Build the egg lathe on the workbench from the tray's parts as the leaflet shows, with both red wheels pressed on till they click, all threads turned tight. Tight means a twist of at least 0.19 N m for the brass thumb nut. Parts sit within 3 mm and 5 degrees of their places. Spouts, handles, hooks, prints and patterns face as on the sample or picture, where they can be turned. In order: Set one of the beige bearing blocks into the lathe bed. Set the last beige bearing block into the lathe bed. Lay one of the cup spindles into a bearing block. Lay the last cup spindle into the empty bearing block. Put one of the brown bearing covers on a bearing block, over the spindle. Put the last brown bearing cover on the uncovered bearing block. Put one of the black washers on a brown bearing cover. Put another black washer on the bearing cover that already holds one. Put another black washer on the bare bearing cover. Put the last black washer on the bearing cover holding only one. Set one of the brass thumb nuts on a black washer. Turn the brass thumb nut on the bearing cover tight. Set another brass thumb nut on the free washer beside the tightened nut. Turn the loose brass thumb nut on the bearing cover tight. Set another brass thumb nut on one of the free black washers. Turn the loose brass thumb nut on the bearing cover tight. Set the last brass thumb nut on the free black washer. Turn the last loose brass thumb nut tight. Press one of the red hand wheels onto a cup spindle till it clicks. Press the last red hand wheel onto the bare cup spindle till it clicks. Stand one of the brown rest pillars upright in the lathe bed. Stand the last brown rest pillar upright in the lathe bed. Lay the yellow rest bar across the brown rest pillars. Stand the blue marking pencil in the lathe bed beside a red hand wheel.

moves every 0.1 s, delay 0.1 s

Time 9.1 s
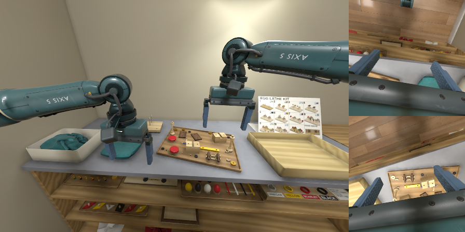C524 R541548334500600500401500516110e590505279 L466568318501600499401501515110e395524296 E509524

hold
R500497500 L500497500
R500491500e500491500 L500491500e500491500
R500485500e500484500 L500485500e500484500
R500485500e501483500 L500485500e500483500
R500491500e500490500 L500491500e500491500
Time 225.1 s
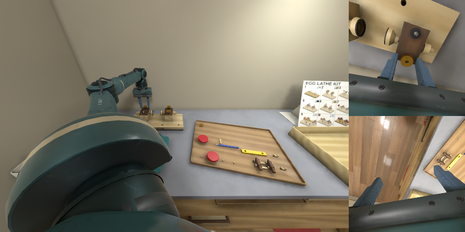C535 R608544268500600500446500584110e598500194 L449599419499600499402499482038e435544346 E557534

L500500500500445500500
L500500500500444500500
L500500500500445500500
L500499500500444500500
L500500500500445500500
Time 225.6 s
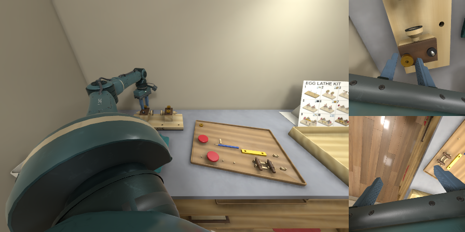C535 R608544268500600500446500584110e598500194 L449599419499600499463499407038e435543346 E557534

L500500500500445500500
L500500500501445500500
L500500500501445500500
L500500500500448500462
L500500500500467500500
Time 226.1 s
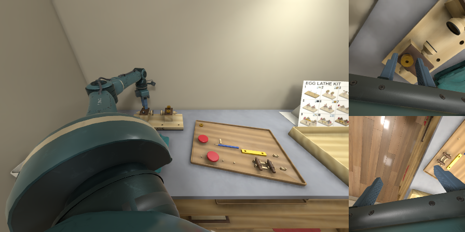C535 R608544268500600500446500584110e598500194 L449599419499600499560500420038e435543346 E557534

hold
L500500500500498500500
hold
hold
L500500500500504500500
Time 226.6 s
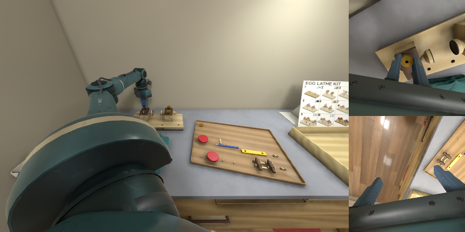C534 R608544268500600500446500584110e598500194 L449599419499600499581500441023e435543346 E557534

L500500500500518500500
L500500500500534500500
L500500500500546500500
L500500500500553500500
L500500500500555500500
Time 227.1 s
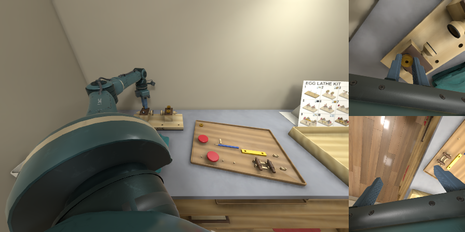C535 R608544268500600500446500584110e598500194 L449599419499600499548500412023e435543346 E557534

L500500500500556500500
L500500500500556500500
L500500500500555500500
L500500500500555500500
L500500500500555500500
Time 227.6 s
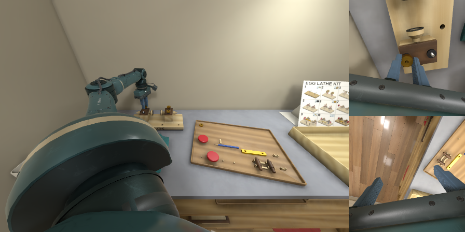C535 R608544268500600500446500584110e598500194 L449599419499600499450499413023e435543346 E557534

L500500500500555500500
L500500500500555501500
L500500500500555501500
L500500501500555500500
L500500501499555500500
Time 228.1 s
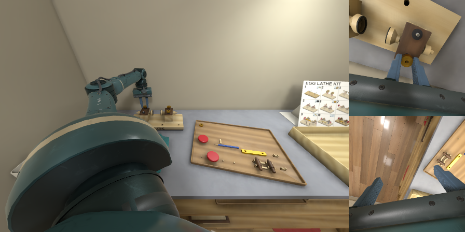C535 R608544268500600500446500584110e598500194 L449599419499600500400499496023e435543346 E557534

L500500501500556501500
L500500500500556500500
L500500500500556500500
L500500500500556500500
L500500500500556500500
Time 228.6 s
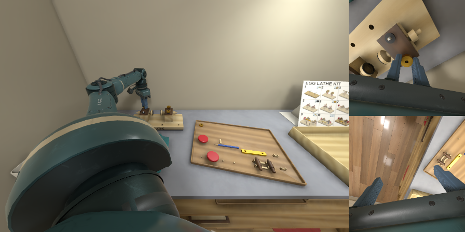C535 R608544268500600500446500584110e598500194 L449599419499600499444500583023e435543346 E557534

L500500500500555500500
L500500500500555500500
L500500500500556500500
L500500500500556500500
L500500500500556500500
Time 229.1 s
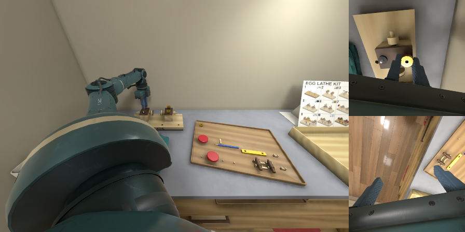C535 R608544268500600500446500584110e598500194 L449599419499600499540501591023e435543346 E557534

L500500500500555500500
L500500500500555500500
L500500500500551500500
L500500500500533500500
L500500500500513500500
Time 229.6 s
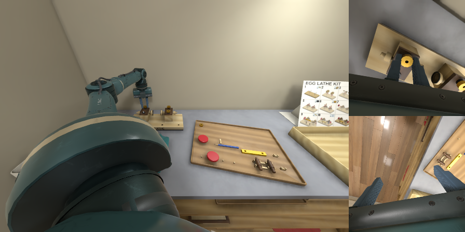C535 R608544268500600500446500584110e598500194 L449599419499600499599501516023e435543346 E557534

hold
hold
L500500500500482500515
L500500500499464500500
L500500500500452500500
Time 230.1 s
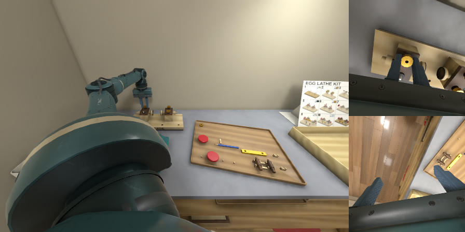C535 R608544268500600500446500584110e598500194 L449599419499600499599501514025e435543346 E557534

L500500500500447500500
L500499500500446500500
L501500500500445500500
L500500500500444501500
L499500500500445500500
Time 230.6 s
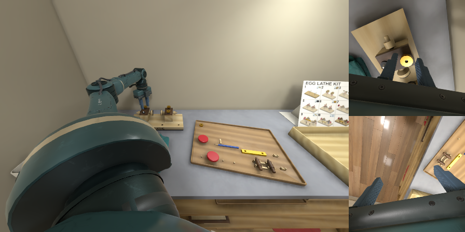C535 R608544268500600500446500584110e598500194 L449599419499600499547501588038e435544346 E557534

L500500500500445500500
L500500500500444500500
L500500500500445500500
L500500500500445500500
L500500500500445500500
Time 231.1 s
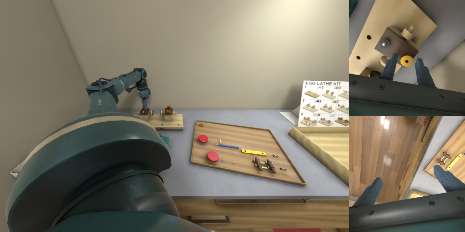C535 R608544268500600500446500584110e598500194 L449599419499600499450500586038e435544346 E557534

L500500500500444500500
L500500500500445500500
L500500500500444500500
L500500500500445500500
L500500500500445500500
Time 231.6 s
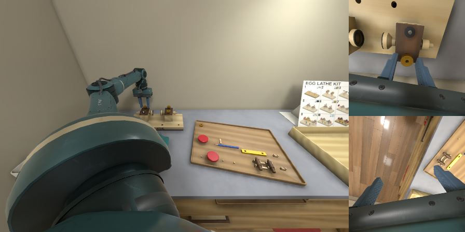C535 R608544268500600500446500584110e598500194 L449599419499600499400499503038e435544346 E557534

L500500500500445500500
L500500500500445500500
L500500500500445500500
L500500500500445500500
L500500500500445500500
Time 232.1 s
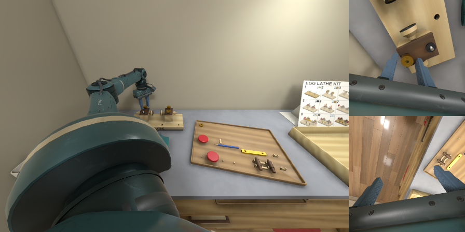C535 R608544268500600500446500584110e598500194 L449599419499600499445499417038e435544346 E557534

L500500500500444501500
L500500500500444501500
L500500500501445500500
L500500500501445500500
L500500500500448500462
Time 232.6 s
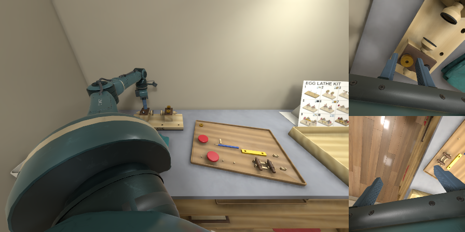C535 R608544268500600500446500584110e598500194 L449599419499600499542500409038e435544346 E557534

L501500500500467500500
L500500500500487500500
hold
hold
hold
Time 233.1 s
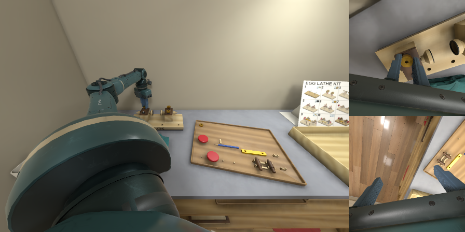C535 R608544268500600500446500584110e598500194 L449599419499600499580501441023e435544346 E557534

L500500500500503500500
L500500500500518500500
L500500500500535500500
L500500500500547500500
L499500500500553500500
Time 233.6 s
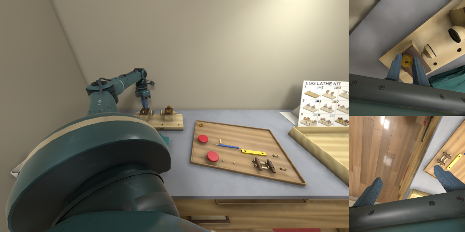C535 R608544268500600500446500584110e598500194 L449599419499600499555500417023e435544346 E557534

L499500500500555500500
L499500500500555500500
L499500500500555500500
L499500501499555500500
L499500501499555500500
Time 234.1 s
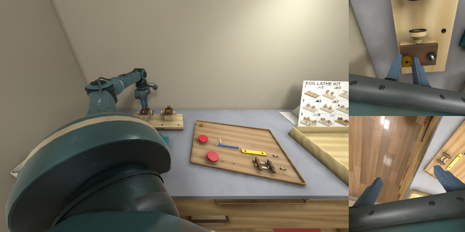C534 R608544268500600500446500584110e598500194 L449599419499600500460499409023e435543346 E557534

L499500501500555500500
L499500501501555500500
L500500501501556500500
L500500501500555500500
L500500501500555500500
